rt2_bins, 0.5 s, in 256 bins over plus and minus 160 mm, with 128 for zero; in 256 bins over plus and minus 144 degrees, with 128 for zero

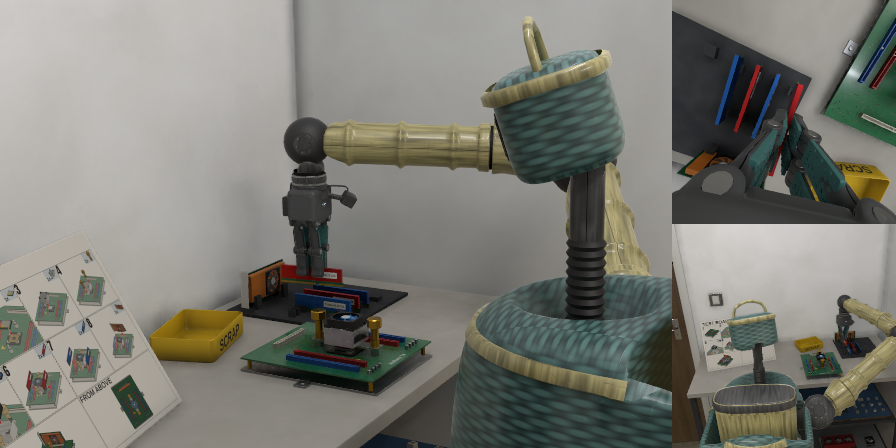R 757 -461 110, 0 1 -100, -19 98 1, 6. Base. Camera -400 1155 642, 55 -81 -22, -83 -56 -3

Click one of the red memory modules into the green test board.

0 96 165 178 128 128 163 254 128 128 128
